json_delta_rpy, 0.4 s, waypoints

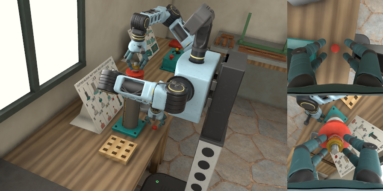R 338 -15 390, 0 0 -100, 78 62 0, 34, tips 18 -25 131, 19 25 131, -19 26 131, -19 -26 131. L 207 -74 53, 4 -42 -91, -99 -10 0, 39, tips 19 27 131, 19 -27 131, -19 -28 131, -19 27 131. Base. Camera -80 1073 954, 26 -80 -53, -92 -37 11

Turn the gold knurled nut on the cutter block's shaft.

{"right": {"position": {"x": 0.4, "y": -0.5, "z": 0.1}, "rotation": {"roll": 0.0, "pitch": 0.1, "yaw": -16.9}, "grip": 0.13, "thumb": {"thumb_x": 0.0, "thumb_y": 8.2, "thumb_z": 0.1}, "index": {"index_x": 0.0, "index_y": -7.2, "index_z": -0.9}, "middle": {"middle_x": 0.0, "middle_y": -8.2, "middle_z": -0.9}, "ring": {"ring_x": 0.0, "ring_y": 7.7, "ring_z": -0.9}}, "left": {"position": {"x": 0.0, "y": -0.1, "z": 0.0}, "thumb": {"thumb_x": 0.0, "thumb_y": 0.6, "thumb_z": -0.1}, "index": {"index_x": 0.0, "index_y": 0.0, "index_z": -0.1}, "middle": {"middle_x": 0.0, "middle_y": -0.3, "middle_z": 0.3}, "ring": {"ring_x": 0.0, "ring_y": 0.9, "ring_z": -0.2}}, "base": {"forward": 0.0, "left": 0.1, "turn_left": 0.0}}
